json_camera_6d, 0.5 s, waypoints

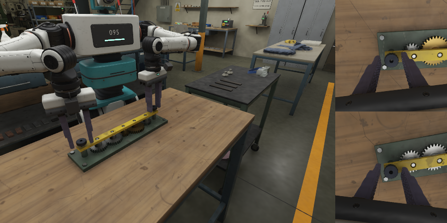R -276 94 588, -2 88 48, 86 -23 46, 46. L -60 -21 810, -1 88 48, -58 38 -72, 46. Base. Camera 443, 2 -88 -48
{"right": {"position": [-0.276, 0.094, 0.588], "rotation": [-0.514, -0.415, 0.750, 0.858, -0.234, 0.458], "gripper": 0.046}, "left": {"position": [-0.060, -0.021, 0.810], "rotation": [0.815, 0.286, -0.504, -0.580, 0.380, -0.721], "gripper": 0.046}, "base": [0.000, 0.000, 0.000]}

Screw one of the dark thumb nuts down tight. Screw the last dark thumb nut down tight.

{"right": {"position": [-0.276, 0.095, 0.587], "rotation": [-0.514, -0.415, 0.751, 0.858, -0.234, 0.458], "gripper": 0.000}, "left": {"position": [-0.061, -0.020, 0.810], "rotation": [0.815, 0.285, -0.505, -0.580, 0.384, -0.719], "gripper": 0.000}, "base": [0.000, 0.000, 0.000]}
